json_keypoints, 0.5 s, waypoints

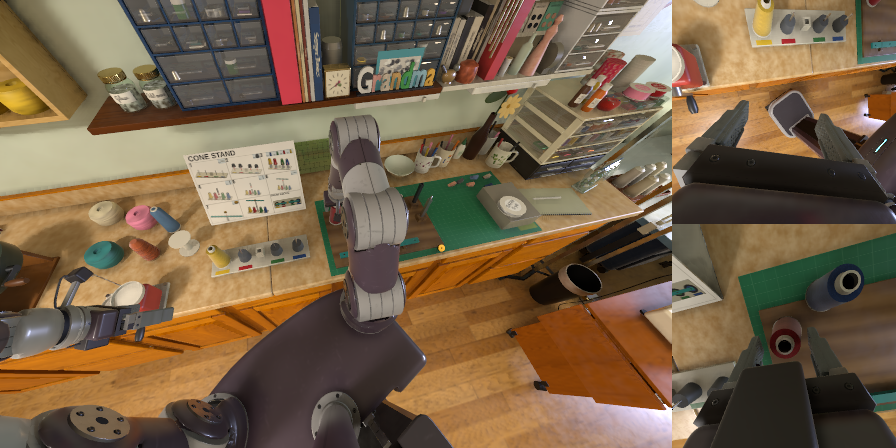R 446 -396 106, 29 -15 -95, -47 -88 0, 64. L 361 223 278, 13 -41 -90, -69 -69 22, 94. Base. Head -38 56. Camera -2 -45 826, 44 -35 -83, -62 -79 0
{"right": {"points": [411.9, -378.0, 219.9, 466.4, -359.0, 106.4, 426.6, -433.5, 106.3]}, "left": {"points": [345.4, 272.3, 386.5, 320.9, 183.5, 290.9, 400.1, 261.6, 265.9]}, "base": [0.0, 0.0, 0.000], "head": [-0.667, 0.978]}

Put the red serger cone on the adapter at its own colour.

{"right": {"points": [413.1, -379.4, 197.4, 467.6, -360.0, 84.1, 428.0, -434.6, 83.8]}, "left": {"points": [344.7, 272.9, 386.5, 320.4, 184.0, 290.8, 399.6, 262.2, 266.0]}, "base": [0.3, 0.4, 0.000], "head": [-0.663, 0.977]}
